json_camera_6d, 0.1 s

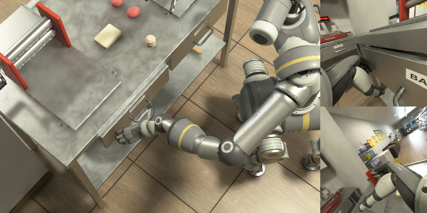R -3 -340 1499, -55 82 -12, -83 -53 15, 81, tips 13 -10 103, 18 89 104, 3 90 105, -11 90 102, -24 88 86. L -140 96 1787, -38 6 93, 85 -37 37, 52, tips 12 -7 105, 18 -72 105, 3 -72 105, -11 -72 102, -23 -74 92. Camera 1704, -4 -42 -91
{"right": {"position": [-0.003, -0.340, 1.499], "rotation": [-0.060, -0.187, -0.981, -0.832, -0.533, 0.153], "gripper": 0.081, "thumb": [0.013, -0.010, 0.103], "index": [0.018, 0.089, 0.104], "middle": [0.003, 0.090, 0.105], "ring": [-0.011, 0.090, 0.102], "little": [-0.024, 0.088, 0.086]}, "left": {"position": [-0.140, 0.096, 1.787], "rotation": [-0.365, -0.927, -0.091, 0.852, -0.372, 0.368], "gripper": 0.052, "thumb": [0.012, -0.007, 0.105], "index": [0.018, -0.072, 0.105], "middle": [0.003, -0.072, 0.105], "ring": [-0.011, -0.072, 0.102], "little": [-0.023, -0.074, 0.092]}}

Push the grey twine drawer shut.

{"right": {"position": [-0.003, -0.340, 1.499], "rotation": [-0.059, -0.187, -0.981, -0.832, -0.533, 0.152], "gripper": 0.081, "thumb": [0.013, -0.010, 0.103], "index": [0.018, 0.089, 0.104], "middle": [0.003, 0.090, 0.105], "ring": [-0.011, 0.090, 0.102], "little": [-0.024, 0.088, 0.086]}, "left": {"position": [-0.152, 0.087, 1.791], "rotation": [-0.363, -0.927, -0.091, 0.852, -0.370, 0.371], "gripper": 0.053, "thumb": [0.012, -0.007, 0.105], "index": [0.019, -0.074, 0.105], "middle": [0.003, -0.072, 0.105], "ring": [-0.011, -0.072, 0.102], "little": [-0.023, -0.073, 0.092]}}
